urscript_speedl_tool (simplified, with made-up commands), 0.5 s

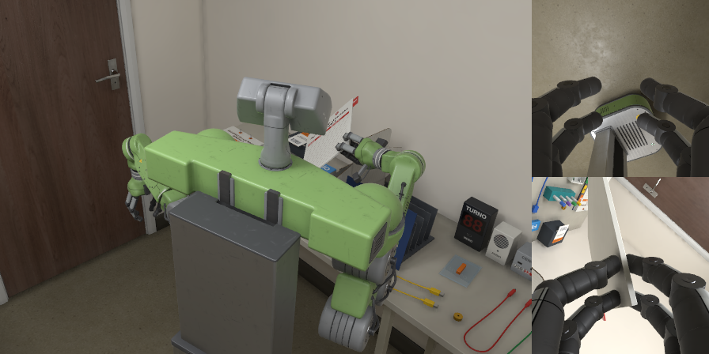R 253 781 1359, -50 24 83, -65 -74 -18, 0, tips 18 -5 145, 18 9 147, -18 9 146, -18 -6 145. L -375 1092 1422, 0 100 0, 86 0 51, 33, tips 18 25 147, 18 -25 147, -18 -25 147, -18 25 147. Base. Camera 1198, 1 55 83, 100 -2 0

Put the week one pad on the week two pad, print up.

right: speedl(in_tool([0.090, 0.072, 0.190, -0.03, -0.37, 0.56]), a=5)
right: rq_move(255)
right: set_thumb([0.000, 0.000, 0.000])
right: set_index([0.000, -0.002, -0.002])
right: set_middle([0.000, -0.002, -0.002])
right: set_ring([0.000, -0.001, 0.002])
left: speedl(in_tool([0.001, 0.000, 0.000, 0.00, 0.00, 0.00]), a=5)
left: rq_move(187)
left: set_thumb([0.000, 0.000, 0.000])
left: set_index([0.000, 0.000, 0.000])
left: set_middle([0.000, 0.000, 0.000])
left: set_ring([0.000, 0.000, 0.000])
set_base([0.000, 0.000, 0.000])
